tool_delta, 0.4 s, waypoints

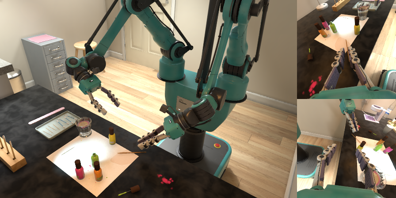R -161 541 789, 68 50 -53, -61 -1 -79, 67. L -15 592 622, -82 57 -5, -6 0 100, 12. Camera 644, 0 54 84, 100 -1 0

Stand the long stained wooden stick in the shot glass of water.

R498442475501500500503 L500500500500500500500
